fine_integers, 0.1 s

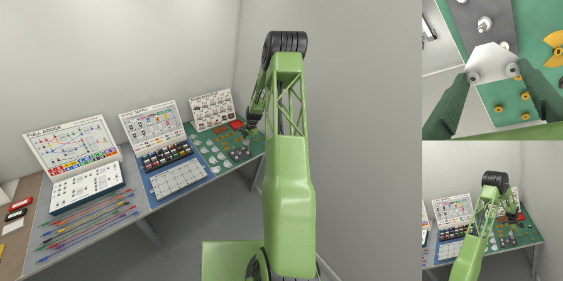R 851 -93 123, 0 0 -100, 89 46 0, 68. Base. Head -1 44. Camera 22 193 919, 72 -1 -69, -2 -100 0
85135,-9311,12331,16328,26800,0,6803,0,0,0,-201,7598

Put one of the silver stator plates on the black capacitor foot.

85036,-9309,11831,16331,26802,0,5848,5,1,0,-227,7604
